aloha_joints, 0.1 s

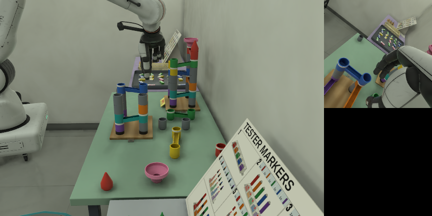R joints 2 18 95 20 77 -119, 611 119 253, 1 1 -100, 22 98 1, 63, tips 21 24 177, 34 108 178, 9 108 178, -14 57 93, -30 56 84. Torso joints 528. Base. Camera 359 -988 556, 26 89 -38, 96 -28 0
[0.036, 0.321, 1.664, 0.349, 1.336, -2.072, 0.46, 0.021, 0.024, 0.177, 0.034, 0.108, 0.178, 0.009, 0.108, 0.178, -0.014, 0.057, 0.093, -0.030, 0.056, 0.084, 0.528, 0.000, 0.000, 0.000]

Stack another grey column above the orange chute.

[0.077, 0.411, 1.601, 0.346, 1.342, -2.122, 0.46, 0.021, 0.025, 0.177, 0.034, 0.108, 0.178, 0.009, 0.108, 0.178, -0.014, 0.057, 0.093, -0.030, 0.056, 0.084, 0.528, 0.000, 0.000, 0.000]
